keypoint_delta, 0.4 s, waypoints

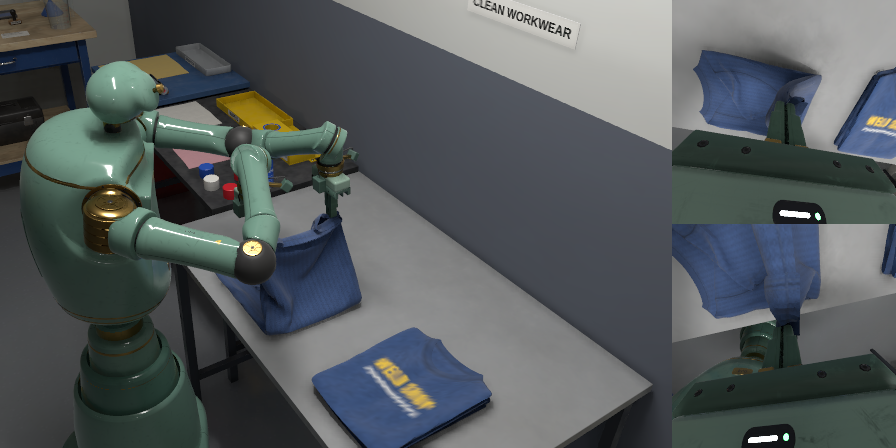R -176 944 1378, -1 100 1, 55 1 -84, 2. L 13 943 1503, 4 100 3, 55 0 -83, 2. Base. Camera 1194, 1 55 84, 100 -3 0

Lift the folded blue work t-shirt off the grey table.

R427609604515501475510497483 L437611610502497477507500470 B500500500
